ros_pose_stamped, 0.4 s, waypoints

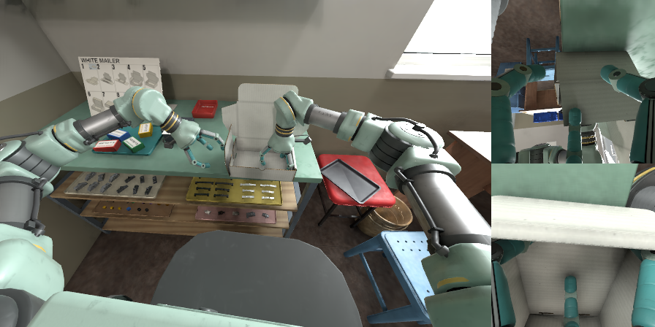R 570 -62 17, -1 1 -100, -92 40 1, 90, tips 0 -53 147, 46 28 147, -47 23 147. L 510 174 103, 15 -59 -79, 84 50 -22, 73, tips 0 45 146, 39 -23 146, -39 -19 147. Base. Head 7 46. Camera 104 11 491, 69 8 -72, 12 -99 0
right_pose: {position: {x: 0.5703, y: -0.0622, z: 0.0174}, orientation: {x: 0.547, y: -0.837, z: -0.004, w: 0.001}}
right_gripper: {position: 0.0902}
right_thumb: {thumb_x: 0.0000, thumb_y: -0.0529, thumb_z: 0.1469}
right_index: {index_x: 0.0460, index_y: 0.0280, index_z: 0.1466}
right_middle: {middle_x: -0.0474, middle_y: 0.0228, middle_z: 0.1466}
left_pose: {position: {x: 0.5101, y: 0.1741, z: 0.1028}, orientation: {x: 0.437, y: 0.840, z: -0.240, w: 0.214}}
left_gripper: {position: 0.0733}
left_thumb: {thumb_x: 0.0000, thumb_y: 0.0453, thumb_z: 0.1464}
left_index: {index_x: 0.0395, index_y: -0.0226, index_z: 0.1464}
left_middle: {middle_x: -0.0388, middle_y: -0.0190, middle_z: 0.1466}
base: {forward: 0.0000, left: 0.0000, turn_left: 0.000}
head: {pan: 0.116, tilt: 0.805}

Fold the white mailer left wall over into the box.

right_pose: {position: {x: 0.5680, y: -0.0634, z: 0.0038}, orientation: {x: 0.550, y: -0.835, z: 0.000, w: 0.000}}
right_gripper: {position: 0.0898}
right_thumb: {thumb_x: 0.0000, thumb_y: -0.0529, thumb_z: 0.1470}
right_index: {index_x: 0.0450, index_y: 0.0284, index_z: 0.1482}
right_middle: {middle_x: -0.0421, middle_y: 0.0308, middle_z: 0.1472}
left_pose: {position: {x: 0.5124, y: 0.1677, z: 0.1038}, orientation: {x: 0.424, y: 0.844, z: -0.249, w: 0.215}}
left_gripper: {position: 0.0751}
left_thumb: {thumb_x: 0.0000, thumb_y: 0.0454, thumb_z: 0.1465}
left_index: {index_x: 0.0397, index_y: -0.0227, index_z: 0.1464}
left_middle: {middle_x: -0.0410, middle_y: -0.0212, middle_z: 0.1465}
base: {forward: 0.0000, left: -0.0001, turn_left: 0.000}
